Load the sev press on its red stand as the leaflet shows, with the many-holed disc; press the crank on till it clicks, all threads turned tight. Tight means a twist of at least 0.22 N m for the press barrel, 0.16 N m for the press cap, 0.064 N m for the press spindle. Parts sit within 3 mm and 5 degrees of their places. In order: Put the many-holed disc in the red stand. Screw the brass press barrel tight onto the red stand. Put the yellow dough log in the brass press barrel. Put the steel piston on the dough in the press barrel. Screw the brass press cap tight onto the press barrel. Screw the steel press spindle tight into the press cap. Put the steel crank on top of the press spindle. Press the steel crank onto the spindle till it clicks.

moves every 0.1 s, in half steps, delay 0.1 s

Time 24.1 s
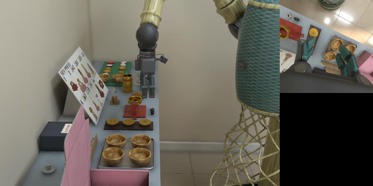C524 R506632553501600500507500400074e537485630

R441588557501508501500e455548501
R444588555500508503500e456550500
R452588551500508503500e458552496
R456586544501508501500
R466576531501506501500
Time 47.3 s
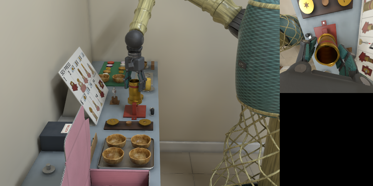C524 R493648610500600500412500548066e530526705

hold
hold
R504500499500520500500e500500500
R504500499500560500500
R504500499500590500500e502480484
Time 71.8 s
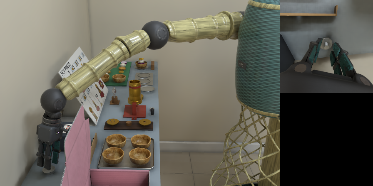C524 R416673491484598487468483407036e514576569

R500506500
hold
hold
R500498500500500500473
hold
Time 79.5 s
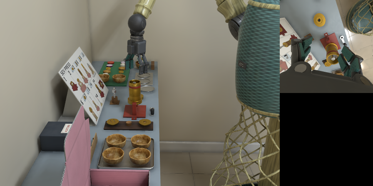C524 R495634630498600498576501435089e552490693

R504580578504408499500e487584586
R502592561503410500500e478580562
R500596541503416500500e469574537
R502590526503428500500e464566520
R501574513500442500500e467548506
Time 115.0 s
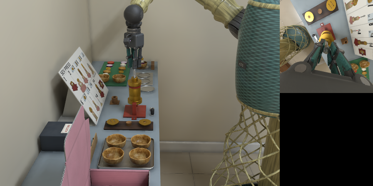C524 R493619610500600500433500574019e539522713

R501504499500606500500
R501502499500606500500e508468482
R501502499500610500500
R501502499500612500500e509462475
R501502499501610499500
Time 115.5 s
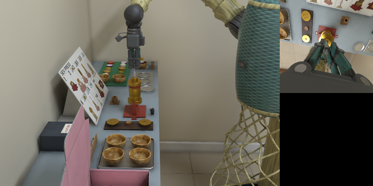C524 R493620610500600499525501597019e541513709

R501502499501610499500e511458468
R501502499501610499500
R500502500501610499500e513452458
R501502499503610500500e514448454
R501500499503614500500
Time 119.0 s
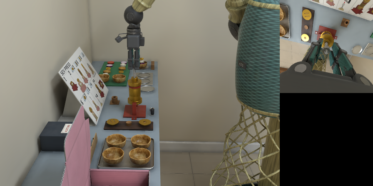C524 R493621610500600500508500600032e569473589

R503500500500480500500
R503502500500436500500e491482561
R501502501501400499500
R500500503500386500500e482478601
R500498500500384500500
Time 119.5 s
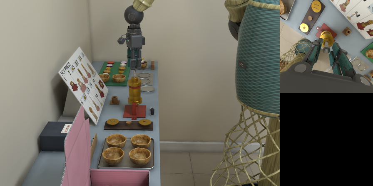C524 R493621610500600500456500590032e568470599

R501498499500384500500e481486603
R501500499500384500500
R500500500500386500500e478498600
R500500500501386499500
R501500499500386500500e477510598
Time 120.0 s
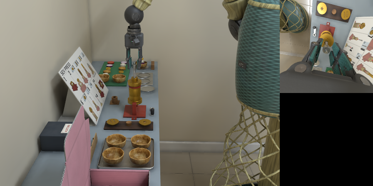C524 R493620610500600500400500503032e563467627

R501500499500386500500
R501500501500386500500e475520602
R501500501500384500500
R500502500500384500500e473534602
R501502499501386499500
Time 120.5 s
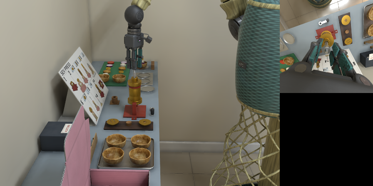C524 R493620610500600500451500413032e558471653

R501500499501386499500e471546598
R501498499500384500500
R500500500500384500500
R500502500500386500500e475558584
R500500497500386500500
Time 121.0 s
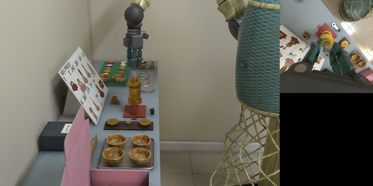C524 R493620610500600500554500416032e551483678

R501500499500386500500e475562573
R501500499500384500500
R500502500500386500500
R501500499500388500500e483556549
R501500499500390500500
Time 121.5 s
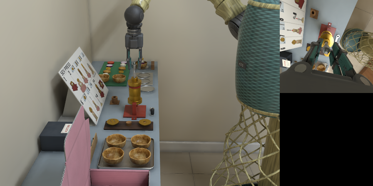C524 R493621610500600500600500507032e545498697

R500500500500390500500e485552539
R500500500501390499500
R501502499501392499500e486544529
R500500497500394500500
R501500499499396499500
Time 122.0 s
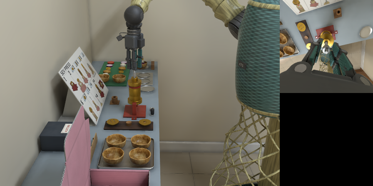C524 R493621610500600500546500589032e541511707

R501500499500396500500e491536522
R501500499500394500500
R500500500500394500500
R500500500500394500500e492532518
R501500499500396500500
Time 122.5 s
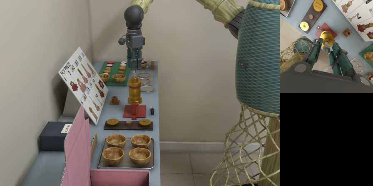C524 R493620610500600500451500587032e539520712

R501500499499412499500
R501500499500450500500
hold
hold
hold
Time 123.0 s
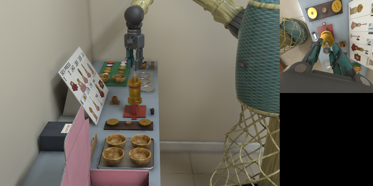C524 R493621610500600500415500553032e538525715

hold
R500500500500500500480
hold
hold
hold
R501498499500502500500
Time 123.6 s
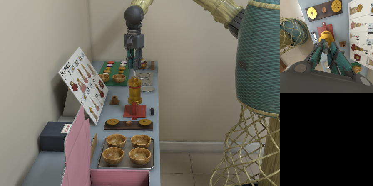C524 R493621610500600500415500553019e538525715

R501498499500536500492e501498499
R501500499499578499500
R501500499499598499500
R501500499500602500500e506472486
R501498499501604499500
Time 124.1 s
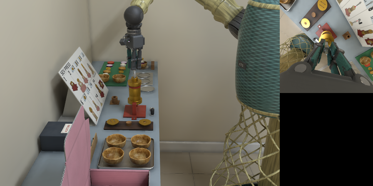C524 R493621610500600499456501590019e539522713

R501498499501606499500e506470483
R503498500500604500500
R503498500500604500500
R501498499501606499500e508460473
R501498499501608499500
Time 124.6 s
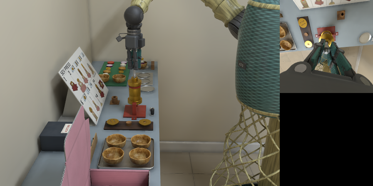C524 R493621610500600499551501586019e541513709

R503498500501610499500e511456468
R503498500501610499500
R503498500501610499500e513452458
R501498499501612499500
R501498499501614499500e515446445
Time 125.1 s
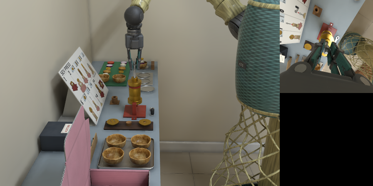C524 R493621610500600499600500501019e544502700

R503498500501614499500
R503498500501616499500e521442434
R503498500501616499500
R501498499501614499500e524442417
R501498499501614499500e524444412
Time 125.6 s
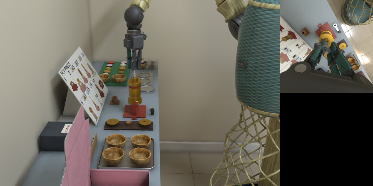C524 R493621610500600499549499413019e549487684

R501496499503616500500e526446405
R501496499503614500500
R503496500501616499500
R501496499501616499500e526462399
R501496499501614499500
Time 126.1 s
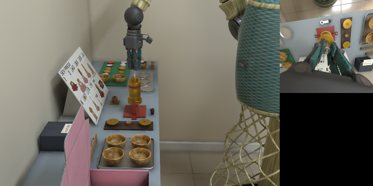C524 R493622610500600499446499416018e555473659

R501496499503616500500e526474399
R501496499503614500500
R501496499501614499500
R501496499500614500500
R501496499501614501500e525494400
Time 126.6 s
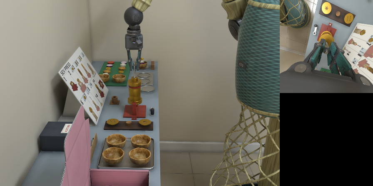C524 R493622610501600499400501508019e561468633

R501496499503614500500
R501496499501614499500
R501494499500614500500e525510400
R501494499501616501500e525516400
R501494499503612500500
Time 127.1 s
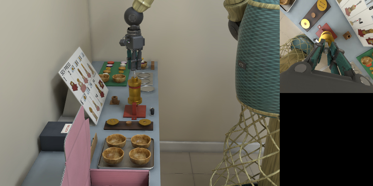C524 R493622610500600499459501591019e566468608

R501494499503576500500
R501494499503530500500
hold
hold
R501494499500498500513
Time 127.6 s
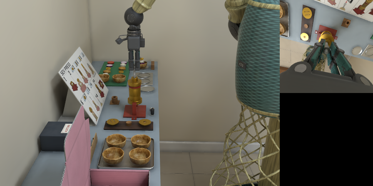C524 R493622610500600500504500600019e568472593

hold
hold
hold
R500502500500482500500
R500502500500440500500e490486553
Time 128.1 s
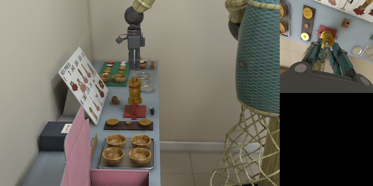C524 R493622610500600500502500600032e569472593

R501500501500404500500e484480586
R501500501500390500500
R500500500500388500500e483486596
R501498499500388500500
R500498500500388500500e481494594
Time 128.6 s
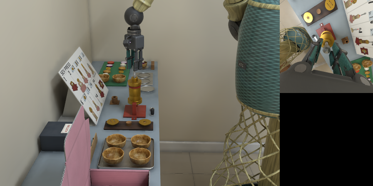C524 R493622610500600500422501563032e565468613

R500500500500390500500e478500594
R500500500500390500500
R500500500500390500500e478508594
R501500499500388500500
R501500499500388500500e476520597
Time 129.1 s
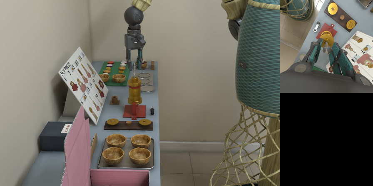C524 R493622610500600500407500464032e560468638

R500500500500390500500
R500500500500390500500e476532597
R501500499500390500500
R501500499500388500500e474544595
R500502500500388500500
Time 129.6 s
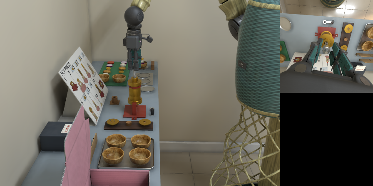C524 R493621610500600500484500401032e554475664

R501502501500390500500e473554588
R501500499500388500500
R501500499500388500500e476558577
R501500499500390500500
R501500499500388500500e480558563
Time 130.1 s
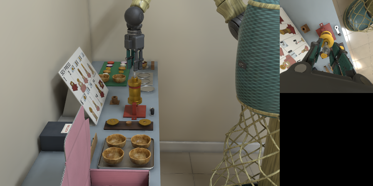C524 R493622610500600500578500437032e548489687

R500500500500388500500
R500500500500388500500e481556550
R501500499500406500500
R501502499500450500500
R500500497500484500500
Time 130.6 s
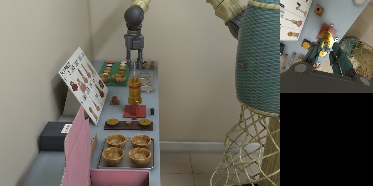C524 R493622610500600500597500526032e543503701

hold
hold
hold
R500500500500502500480
hold
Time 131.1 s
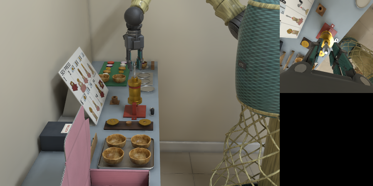C524 R493622610500600500596500528032e543504701

R501498499500500500500
hold
R503498500500502500500
R503498500500538500492e505488490
R503500500500582500500
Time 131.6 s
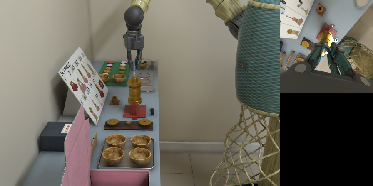C524 R493622610500600500597500524019e543504701

R503500500500606500500e514452457
R501498499501612499500
R503498500501612499500e519444438
R503498500501612499500
R503498500503612500500e521444426
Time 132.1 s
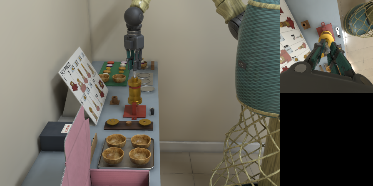C524 R493622610500600499574499433019e547492690

R503498500503612500500
R503498500501612499500
R503498500501612499500e526448407
R503498500503612500500
R503496500503612500500e526456399
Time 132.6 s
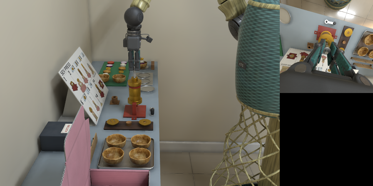C524 R493622610500600498479499402019e552478670

R503496500503612500500
R503496500501612499500
R503496500501612499500e525476400
R501496499503612497500
R503496500501614499500e525486400
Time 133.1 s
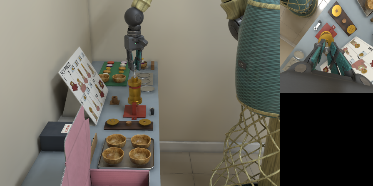C524 R493623610500600499405500468018e558469644

R503496500503612500500
R503494500503610500500e523494402
R501494499501612499500
R501494499501612499500
R503494500503612500500e525510398
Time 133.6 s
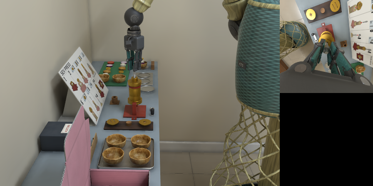C524 R493623610500600499425501566019e563467620

R501494499503610500500
R501496499500610500500
R501496499500576500500
R501496499500530500500
R503496500500508500500
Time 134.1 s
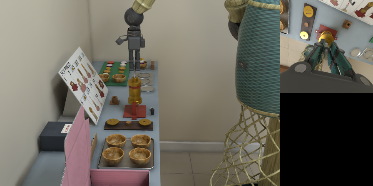C524 R493623610500600500500500600019e567471596

hold
R501496499501500499519
hold
hold
R501496501
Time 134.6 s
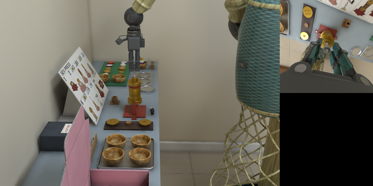C524 R493622610501600500501500600038e567472594

hold
R500490500500496500500
R501476499500490500500e516486515
R503446500500480500500
R507422502500470500500
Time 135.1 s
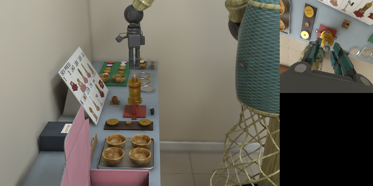C524 R493619610501600500496500600038e569470595

R535426505500458506500
R572450509500448511500e591446568
R589506516501440516500
R583564515502432517500
R561606509504430510500
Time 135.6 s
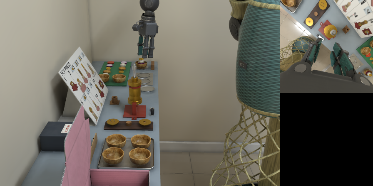C524 R508609612491600499451496587038e588459609

R538620503507432504500
R523624501508432500500
R513624502508432500500
R503622500508434500500
R496616498507440502500
